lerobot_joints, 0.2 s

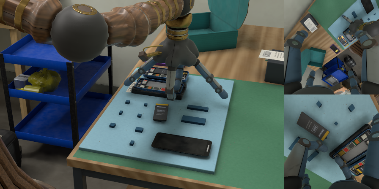R joints 15 76 -93 91 75 -86 -11, 652 79 34, 1 1 -100, 5 100 1, 39, tips 0 -29 163, 146 0 157, 0 29 163, -145 0 158. L joints -38 110 79 82 -109 -104 42, 738 284 449, 0 0 -100, 0 -100 0, 195, tips 0 110 179, 110 0 179, 0 -110 179, -110 0 179. Torso joints 338. Camera 794 -1040 629, -19 86 -47, 98 22 1
{"right_j1.pos": 15.1, "right_j2.pos": 75.7, "right_j3.pos": -93.3, "right_j4.pos": 90.7, "right_j5.pos": 75.1, "right_j6.pos": -86.4, "right_j7.pos": -10.6, "right_grip.pos": 20, "right_thumb_x.pos": 0.0, "right_thumb_y.pos": -29.1, "right_thumb_z.pos": 163.3, "right_index_x.pos": 146.1, "right_index_y.pos": 0.0, "right_index_z.pos": 157.4, "right_middle_x.pos": -0.2, "right_middle_y.pos": 29.3, "right_middle_z.pos": 163.3, "right_ring_x.pos": -145.2, "right_ring_y.pos": 0.0, "right_ring_z.pos": 158.3, "left_j1.pos": -38.0, "left_j2.pos": 110.0, "left_j3.pos": 78.5, "left_j4.pos": 81.5, "left_j5.pos": -108.5, "left_j6.pos": -103.5, "left_j7.pos": 42.2, "left_grip.pos": 100, "left_thumb_x.pos": 0.0, "left_thumb_y.pos": 109.7, "left_thumb_z.pos": 178.9, "left_index_x.pos": 109.7, "left_index_y.pos": 0.0, "left_index_z.pos": 178.8, "left_middle_x.pos": 0.0, "left_middle_y.pos": -109.8, "left_middle_z.pos": 178.8, "left_ring_x.pos": -109.8, "left_ring_y.pos": 0.0, "left_ring_z.pos": 178.8, "t1.pos": 337.6}

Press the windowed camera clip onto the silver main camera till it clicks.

{"right_j1.pos": 14.9, "right_j2.pos": 75.0, "right_j3.pos": -93.7, "right_j4.pos": 90.2, "right_j5.pos": 74.6, "right_j6.pos": -86.0, "right_j7.pos": -10.8, "right_grip.pos": 22, "right_thumb_x.pos": 0.0, "right_thumb_y.pos": -32.6, "right_thumb_z.pos": 163.3, "right_index_x.pos": 146.4, "right_index_y.pos": 0.0, "right_index_z.pos": 157.4, "right_middle_x.pos": -0.2, "right_middle_y.pos": 32.8, "right_middle_z.pos": 163.3, "right_ring_x.pos": -146.0, "right_ring_y.pos": 0.0, "right_ring_z.pos": 157.7, "left_j1.pos": -38.0, "left_j2.pos": 110.0, "left_j3.pos": 78.5, "left_j4.pos": 81.5, "left_j5.pos": -108.5, "left_j6.pos": -103.5, "left_j7.pos": 42.3, "left_grip.pos": 100, "left_thumb_x.pos": 0.0, "left_thumb_y.pos": 109.7, "left_thumb_z.pos": 178.9, "left_index_x.pos": 109.7, "left_index_y.pos": 0.0, "left_index_z.pos": 178.8, "left_middle_x.pos": 0.0, "left_middle_y.pos": -109.8, "left_middle_z.pos": 178.8, "left_ring_x.pos": -109.8, "left_ring_y.pos": 0.0, "left_ring_z.pos": 178.8, "t1.pos": 337.6}
